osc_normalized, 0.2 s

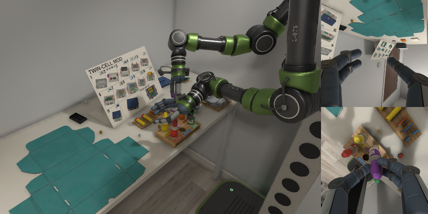R 411 204 1011, 1 2 -100, 77 -63 -1, 11, tips 0 -14 144, 12 13 145, -12 16 146. L 364 374 1018, 60 68 -42, -75 66 0, 50, tips 0 34 146, 12 -33 147, -12 -33 147. Base. Camera -121 891 1545, 55 -61 -57, -73 -69 3

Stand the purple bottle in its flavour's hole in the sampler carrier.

[-0.002, 0.000, -0.117, -0.011, -0.005, 0.063, 1.00, 0.000, 0.000, 0.000, 0.000, 0.000, 0.000, 0.000, 0.000, 0.000, -0.002, 0.009, -0.004, 0.000, 0.000, 0.000, 0.21, 0.000, 0.000, 0.000, 0.000, 0.000, 0.000, 0.000, 0.000, 0.000, 0.000, 0.000, 0.000]
